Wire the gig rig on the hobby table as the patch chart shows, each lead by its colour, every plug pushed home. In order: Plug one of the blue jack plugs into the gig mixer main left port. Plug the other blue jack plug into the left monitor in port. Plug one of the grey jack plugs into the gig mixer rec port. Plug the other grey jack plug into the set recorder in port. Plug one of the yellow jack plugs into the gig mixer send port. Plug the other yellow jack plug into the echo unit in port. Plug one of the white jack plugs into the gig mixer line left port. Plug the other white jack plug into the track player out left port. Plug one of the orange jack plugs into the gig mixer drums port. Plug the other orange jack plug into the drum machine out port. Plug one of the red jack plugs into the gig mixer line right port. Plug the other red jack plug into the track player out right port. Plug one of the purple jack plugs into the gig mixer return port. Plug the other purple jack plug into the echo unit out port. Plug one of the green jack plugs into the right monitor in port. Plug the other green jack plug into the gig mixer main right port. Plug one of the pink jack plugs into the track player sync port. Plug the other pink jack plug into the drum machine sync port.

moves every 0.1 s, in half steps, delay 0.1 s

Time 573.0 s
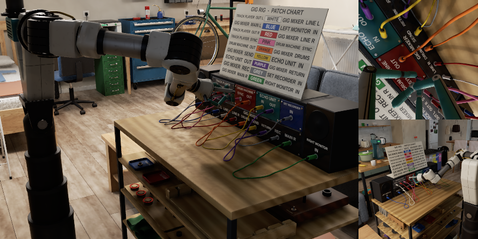C518 R554613645578545543439539569028t500490674i462478622m495506672e502544532

hold
R498496501t500502500e501494497
Re501494497
hold
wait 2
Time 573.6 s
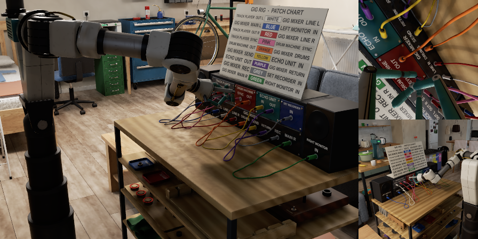C518 R554613645578545543439539569028t500490674i462478622m495506673e502543532

Rt500503503m503495502
hold
R501496502
Rt500504499
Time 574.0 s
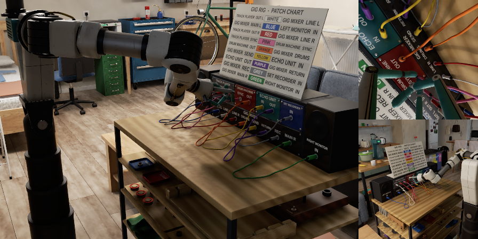C518 R554613645578545543439539569027t500490678i462478622m496506676e502543532

hold
Rm502494498
hold
hold
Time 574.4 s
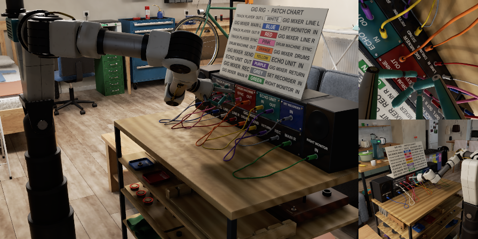C518 R554613645578545543439539569027t500491678i462478622m496506676e502543532

hold
R502496504
R505496504
R507496505
R511496508
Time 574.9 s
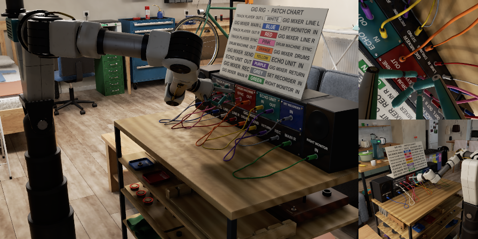C518 R554613646578545543439539569027t500491677i462478622m497507676e502543532

R513496509
R516496510
R519496511
R520496512
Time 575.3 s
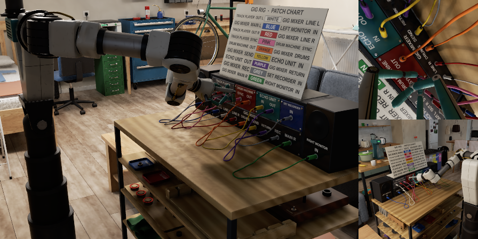C518 R555612646578545543440539569027t500492676i462478622m498508675e502543533

R520496512t500501501m499492500
R514498511
Rt500502500m500492499
hold
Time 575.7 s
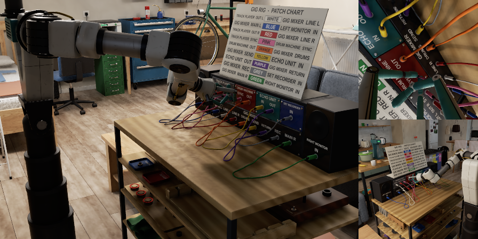C518 R556613646578545543439539569027t500492675i462478622m498508674e502544533

R511498508
R505496506
R502496504496500506500
R499496503492500515500
R499496503486500525500
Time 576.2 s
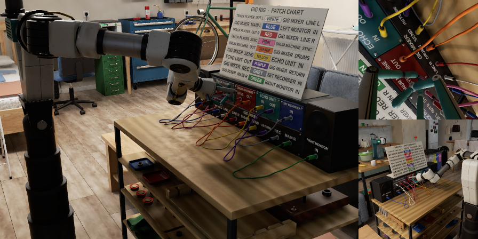C518 R556613646577548542438539569027t500492676i462478622m498508675e502542533

R499496503483500533500e505438509
R499496503479500538500
R499496503478500540500
R499496503477500543500
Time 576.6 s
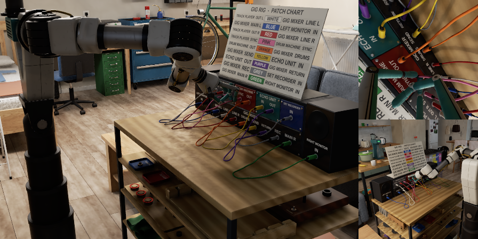C518 R555613646566566536432533565027t500491676i462478622m497507676e503532536

R499496503477500543500
R499494503479500542500t500502500m502493498
R497496504481500537500
R497496504487500527500
